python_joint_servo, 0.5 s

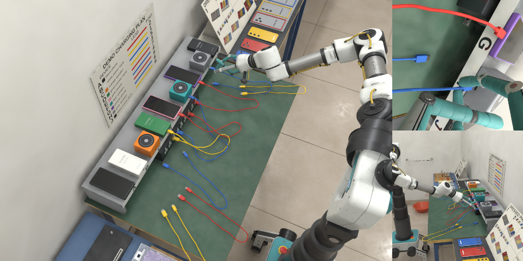R joints 51 79 -82 101 22 -24 70, 660 -512 118, 76 -2 -65, 65 -5 76, 36, tips 0 53 154, 8 4 198, -9 6 199. Torso joints 434. Base. Camera 223 572 1385, 25 -49 -83, -90 -44 -1
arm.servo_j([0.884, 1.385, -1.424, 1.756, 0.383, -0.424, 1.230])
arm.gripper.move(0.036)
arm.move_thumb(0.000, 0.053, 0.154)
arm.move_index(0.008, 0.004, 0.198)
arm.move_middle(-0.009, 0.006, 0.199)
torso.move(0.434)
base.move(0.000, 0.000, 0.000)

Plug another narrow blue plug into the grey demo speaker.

arm.servo_j([0.943, 1.372, -1.436, 1.775, 0.515, -0.506, 1.163])
arm.gripper.move(0.021)
arm.move_index(-0.002, 0.004, 0.195)
arm.move_middle(0.001, 0.005, 0.196)
